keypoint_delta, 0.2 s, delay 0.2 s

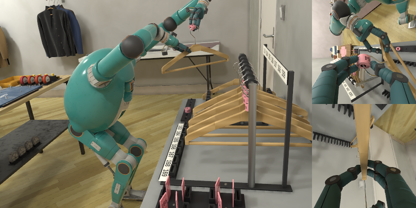R 147 240 1497, 76 55 34, -41 -1 91, 6, tips 0 -12 145, 12 11 146, -12 11 146. L 190 115 1521, -42 59 -69, 17 80 58, 25, tips 0 21 145, 12 -20 146, -12 -20 146. Base. Camera 547, -3 33 94, 99 10 0

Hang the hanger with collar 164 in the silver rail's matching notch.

R500499500498500505502500495t500526485i500478489m500478488 L450477483583534521567573533t500488496i500510497m500509497 B500500500
